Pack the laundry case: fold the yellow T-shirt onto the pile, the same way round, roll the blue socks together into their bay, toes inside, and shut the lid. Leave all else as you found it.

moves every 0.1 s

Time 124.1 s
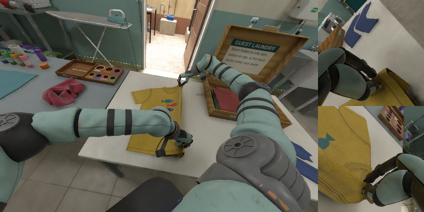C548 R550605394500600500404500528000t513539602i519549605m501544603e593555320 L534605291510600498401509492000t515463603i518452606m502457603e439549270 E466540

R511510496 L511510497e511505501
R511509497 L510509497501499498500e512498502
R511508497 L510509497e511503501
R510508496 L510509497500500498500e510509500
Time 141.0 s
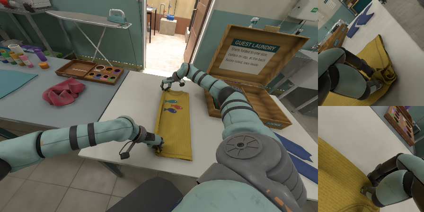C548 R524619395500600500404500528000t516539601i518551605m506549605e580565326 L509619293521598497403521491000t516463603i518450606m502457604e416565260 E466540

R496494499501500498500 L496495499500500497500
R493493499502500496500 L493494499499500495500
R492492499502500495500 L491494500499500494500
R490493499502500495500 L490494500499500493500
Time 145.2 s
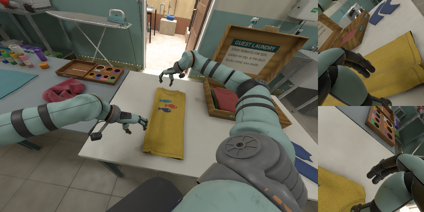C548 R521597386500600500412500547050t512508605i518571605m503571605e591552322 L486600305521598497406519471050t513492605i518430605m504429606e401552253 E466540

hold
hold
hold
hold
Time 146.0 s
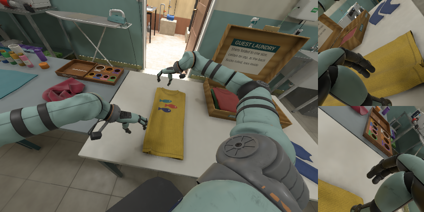C548 R517595384491600502410491543050t512508605i518571605m503571605e593553321 L487600305521598497406519471050t513492605i518430605m504429606e401552253 E466540

R476481490505494519500e504508496
R475476489506495523500e506505495
R476469489507497526500e507508494
R479462491508500528500e507511493
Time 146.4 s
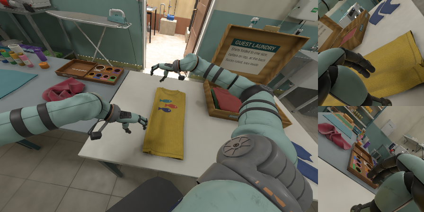C548 R504582380454588511418453534050t512508605i518571605m503571605e596555319 L487599305521598497406520471050t513492605i518430605m504429606e401552253 E466540

R485458495508505530500e509510491
R494456500507510530500e510510490
R504457505505515528500e510512489
R513463510503521525500e511511488
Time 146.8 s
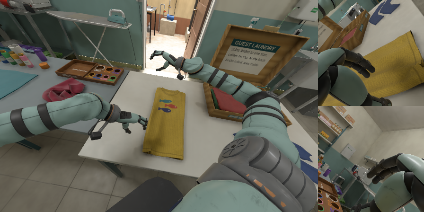C548 R502565381428564526447424538050t512508605i518571605m503571605e601558314 L486600305521598497406520471050t513492605i518430605m504429606e401552253 E466540

R523473513499525520500e511511487
R532485514494528514500e512509486
R537498512490529508500e511508486
R539512506485528501500e511506486
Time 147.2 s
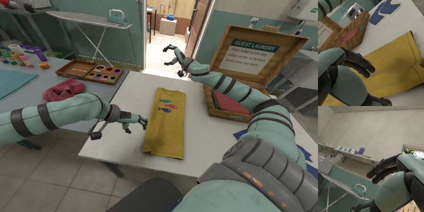C548 R515558389431551552484420558050t512508605i518571605m503571605e607561308 L486600305521598497406520471050t513492605i518430605m504429606e401552253 E466540

R539524498481525495500e511503486
R537533489478521489500e511501486
R533537480477516485500e509498488
R530538470476510482500e509496488
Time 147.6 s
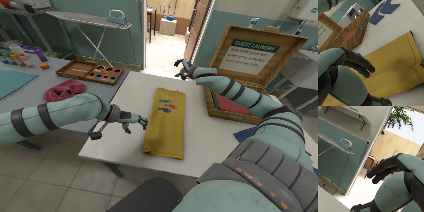C548 R534575383460579547497448585050t512508605i518571605m503571605e612562301 L486600305521598497406520471050t513492605i518430605m504429606e401552253 E466540

R527536464476506481500e508496489
R523532461477502481500e508494490
R520526460479498482500e507493491
R517520462481496483500e505493494
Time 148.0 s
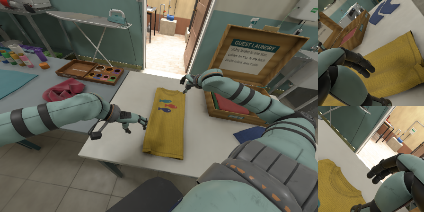C548 R544590366485597518488480597050t512508605i518571605m503571605e616561294 L486600305521598497406520471050t513492605i518430605m504429606e401552253 E466540

R514515466484496486500e503494496
R511510472487496489500e503494497
R508506480490496492500e500495500
R504502488494497495500
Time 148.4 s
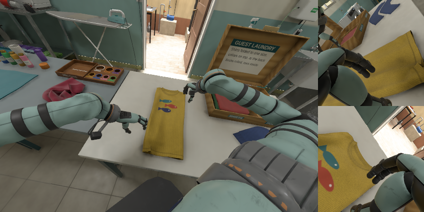C548 R549595355499600501480499598050t512508605i518571605m503571605e618560292 L486600305521598497406519471050t513492605i518430605m504429606e401552253 E466540

R501499494
hold
hold
L501499503500497501500
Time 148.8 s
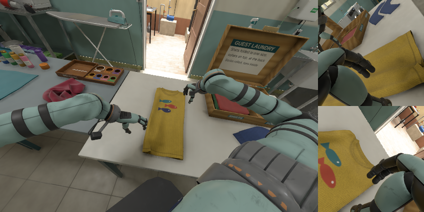C548 R549595354500600500480500598050t512508605i518571605m503571605e618559292 L486600306521598497406519470050t513492605i518430605m504429606e401552253 E466540

L503499508500495502500
L506498512500493503500
L507498516500491503500
L508498519499489503500e516483513
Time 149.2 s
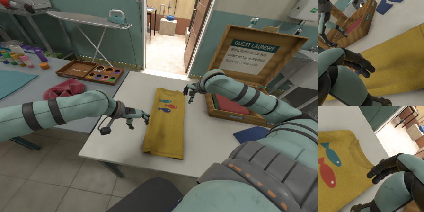C548 R549595354500600500480500598050t512508605i518571605m503571605e618559292 L489600312517599499410515459050t513492605i518430605m504429606e405548257 E466540

L509498521500488504500
L508498521500488505500
L509497521500488504500
L509498521500488504500
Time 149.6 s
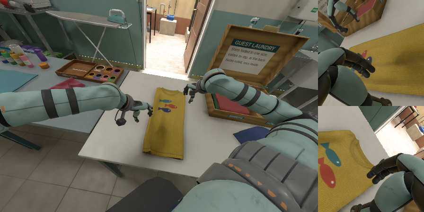C548 R549594354500600500480500598050t512508605i518571605m503571605e618558292 L492600321511599500417509445050t513492605i518430605m504429606e414540262 E466540

L509498521500488504500
L509498521500488505500
L509498521501488505500
L508498519501488504500
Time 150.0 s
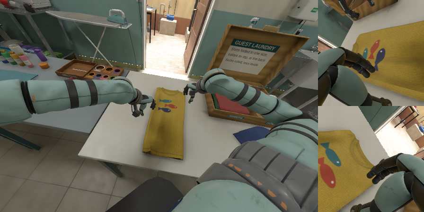C548 R549594354500600500480500598050t512508605i518571605m503571605e618558292 L496600332504600500429503429050t513492605i518430605m504429606e426534267 E466540

L507498518500489503500
L506498514500492503500
L504498509501494502500
L502498504501497501500
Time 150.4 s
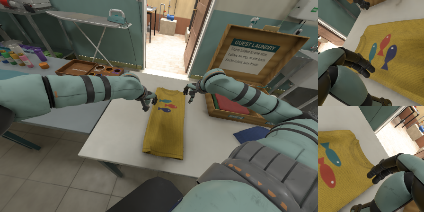C548 R549594354500600500480500598050t512508605i518571605m503571605e618558292 L499600338500600500438500422050t513492605i518430605m504429606e435532269 E466540

hold
hold
L499498499
R499499499 L498498499
R498499499 L497499498500499500500 B500500498
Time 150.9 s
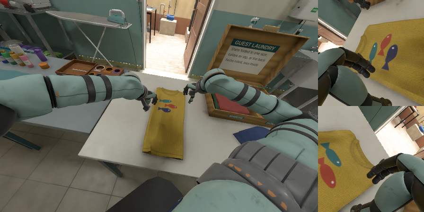C548 R549595354500600500480500598050t512508605i518571605m503571605e618558292 L499600339500600500438500422050t513492605i518430605m504429606e436533269 E466540

R496498499500499500500 L497499498 B500500497
R495497499 L496498497500499500500 B500500496
R494497500500499500500 L494498497500499500500 B500499494
R492498500500498500500 L493499497500499500500 B500499493
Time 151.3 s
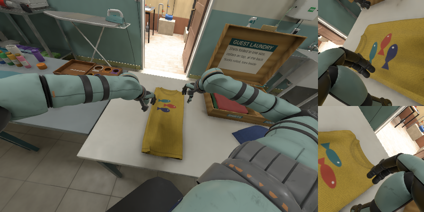C548 R547594354500600500479500598050t512508605i518571605m503571605e617557294 L497600338500600500439500421050t513492605i518430605m504429606e434532269 E466540

R492499500500498500500 L493499497500498500500 B500499492
R490498500501498500500 L491498497500498500500e497494498 B501499491
R488498500501498500500 L490498496500498500500e496494498 B501499490
R487498500500498500500 L488498496500498500500 B500499488
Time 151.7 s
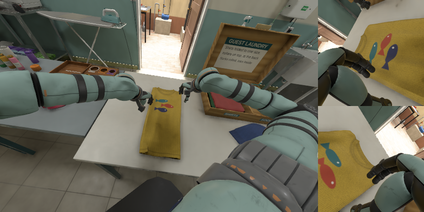C548 R542595355500600500476500597050t512508605i518571605m503571605e615554298 L493600337500600500441500419050t513492605i518430605m504429606e432529268 E466540

R486498500500497500500 L487498496500497500500 B500499487
R485498500500497500500 L487498495500497500500 B500499486
R484498500500497500500 L486498495500497500500 B500499485
R483498500500497501500 L485499494500497500500 B501499485
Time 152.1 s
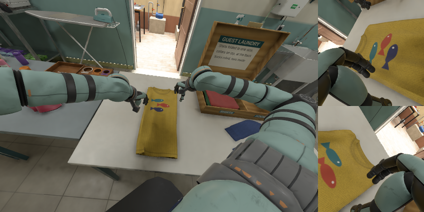C548 R536594356501600500472500596050t512508605i518571605m503571605e611550303 L487599336501600500445501416050t513492605i518430605m504429606e428526266 E466540

R482498500500496501500 L484499494500497501500 B501499484
R481498500500496500500 L483498494500496500500 B500498482
R481497500500496500500 L483498493500496500500 B500498481
R481498499500496501500 L483498492500496501500 B501498481
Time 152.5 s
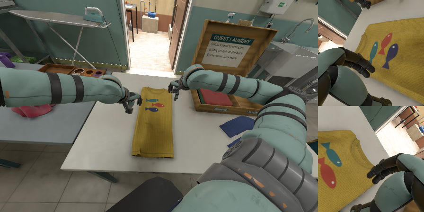C548 R528594356501600500466500594050t512508605i518571605m503571605e606549309 L480599334500600501450501413050t513492605i518430605m504429606e424523264 E466540

R478498499500496501500 L482499492500496500500 B501498480
R477498499500496500500 L480499492500496500500 B500498479
R476498498500496500500 L480498491500496500500e490493493 B500498479
R476498497500496501500 L481498490500496500500e491491492 B501498478
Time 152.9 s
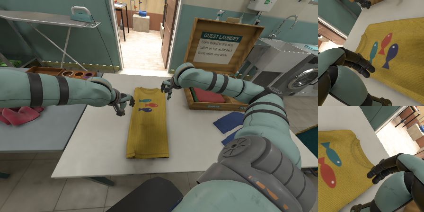C548 R518594356501600500460501592050t512508605i518571605m503571605e599555316 L471600331500600501455501410050t513492605i518430605m504429606e419519260 E466540

R476498497501495501500 L480499490500495500500e490493492 B501499478
R475499498501495500500 L480499490499495500500e490494492 B501499478
R474498497500495500500 L479499488499495500500 B500498476
R474498496500495500500 L479498488500495501500 B500497476
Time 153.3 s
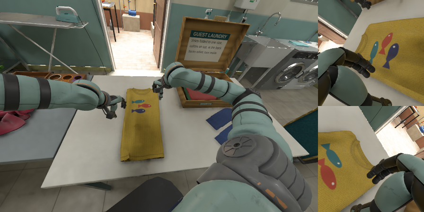C548 R507595356500600500454500589050t512508605i518571605m503571605e590562322 L462600327501600500462500407050t513492605i518430605m504429606e415516257 E466540

R475498495500495501500 L480499487500495501500 B501498476
R475498495500495501500 L480499488500496500500 B501498476
R473498494500495500500 L479499487500495500500 B501498476
R473498494501495500500 L479499486500495500500 B501498476
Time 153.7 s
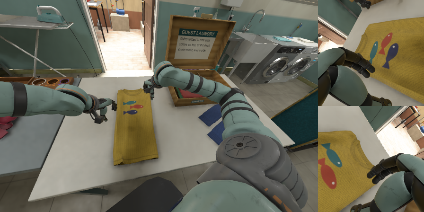C548 R496595355500600500448500585050t512508605i518571605m503571605e581566326 L454600323500600501468501405050t513492605i518430605m504429606e408515253 E466540

R474498493501495500500 L480499486500495500500 B500498476
R475498493500495500500 L481499486500495500500e489498489 B500498476
R475498492500495501500 L482498485500495500500 B501498476
R475498492500495501500 L481499485499495500500 B501498476
